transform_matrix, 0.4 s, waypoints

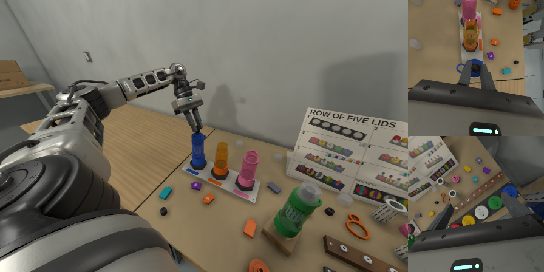R 460 -359 1109, 49 -9 -87, -17 -99 0, 110. L 416 406 1011, 0 -50 -87, -100 0 0, 21. Base. Head 44 33. Camera 103 62 1276, 60 58 -55, 70 -71 0
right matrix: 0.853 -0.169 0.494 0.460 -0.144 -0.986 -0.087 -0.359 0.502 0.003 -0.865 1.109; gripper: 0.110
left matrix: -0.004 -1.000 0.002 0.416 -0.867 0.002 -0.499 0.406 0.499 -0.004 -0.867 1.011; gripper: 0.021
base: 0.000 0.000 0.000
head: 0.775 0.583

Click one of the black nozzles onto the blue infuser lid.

right matrix: 0.853 -0.169 0.494 0.461 -0.144 -0.986 -0.087 -0.359 0.502 0.003 -0.865 1.109
left matrix: -0.003 -1.000 0.001 0.416 -0.867 0.002 -0.499 0.406 0.499 -0.002 -0.867 0.993; gripper: 0.000
